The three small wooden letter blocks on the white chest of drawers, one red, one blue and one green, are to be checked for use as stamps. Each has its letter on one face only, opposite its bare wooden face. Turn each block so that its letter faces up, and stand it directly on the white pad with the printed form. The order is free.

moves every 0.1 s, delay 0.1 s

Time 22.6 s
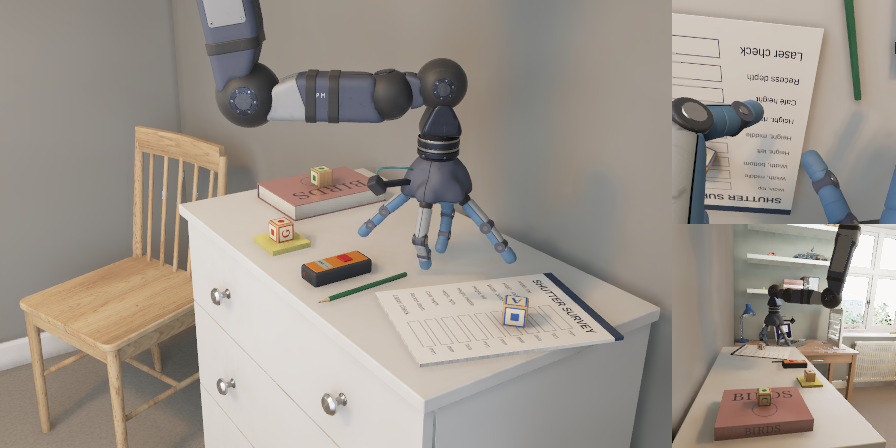C522 R536621517501600499546500589049t500467646i614500630m500533647r386500629e471563519

R460499532501510501500
R460499532501510501500
R460498532501510500500
R459498532501510500500
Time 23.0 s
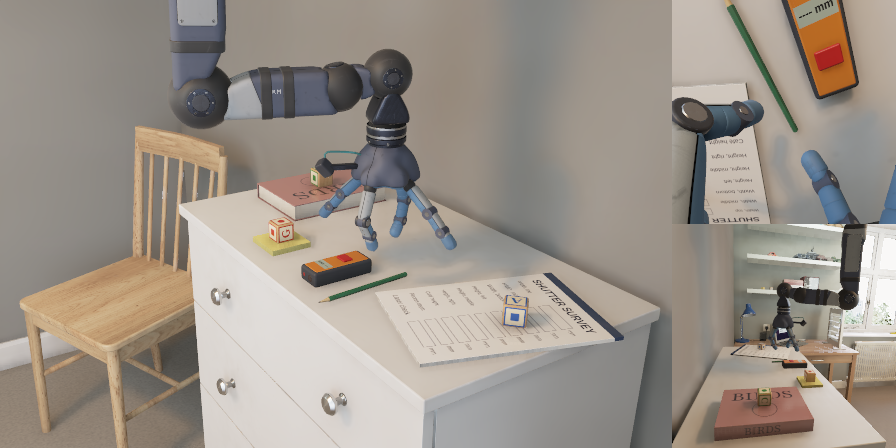C522 R518620532500600499559500581049t500467646i614500630m500533647r386500629e454563519

R460499532501510501500
R460499532501510501500
R460498533501510501500
R460498533501510501500
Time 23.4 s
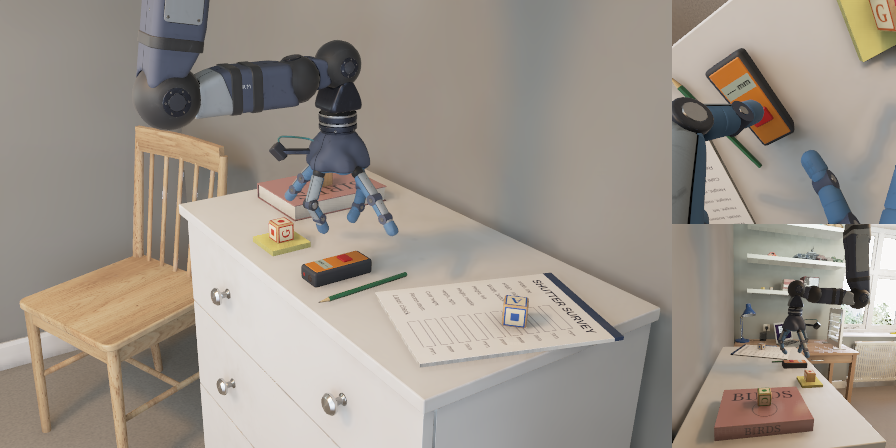C522 R498619548500600499572500569049t500467646i614500630m500533647r386500629e444561508

R461499532501509500500
R461499531501509501500
R465499529501509501500
R470499525501507501500
